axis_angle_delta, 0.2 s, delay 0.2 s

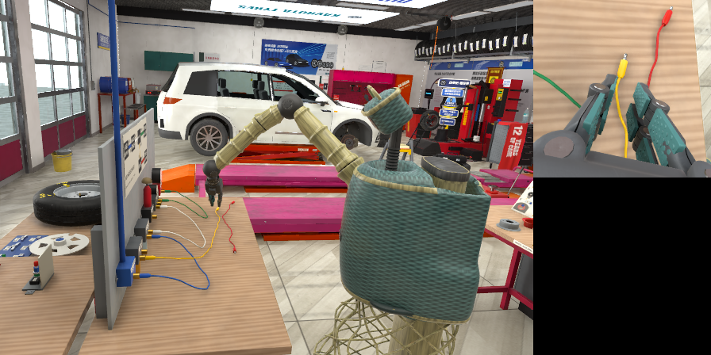R 803 -490 74, 0 -49 -87, -100 -1 0, 25. Base. Camera 359 1366 725, 10 -96 -26, -99 -11 6

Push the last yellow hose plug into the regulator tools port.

position: 0.1 -1.1 -0.5
base: 0.0 0.0 0.0
